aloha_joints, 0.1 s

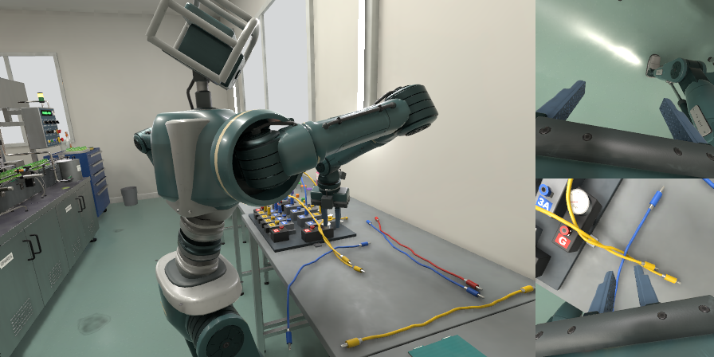R joints 106 22 -121 115 82 -55 62, 402 -40 973, 18 11 -98, 53 -85 0, 28. L joints 73 104 -146 127 -149 36 -128, 88 404 791, 0 -2 -100, 0 -100 2, 110. Torso joints 472. Base. Camera -224 -682 1332, 51 83 -22, 84 -53 -6
[1.274, 1.820, -2.555, 2.216, -2.608, 0.623, -2.229, 1.00, 1.846, 0.376, -2.108, 2.002, 1.423, -0.966, 1.089, 0.26, 0.472, 0.000, 0.000, 0.000]

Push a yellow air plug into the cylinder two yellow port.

[1.275, 1.819, -2.556, 2.216, -2.609, 0.624, -2.227, 1.00, 1.825, 0.339, -2.100, 1.865, 1.631, -1.014, 0.652, 0.26, 0.472, 0.000, 0.000, 0.000]
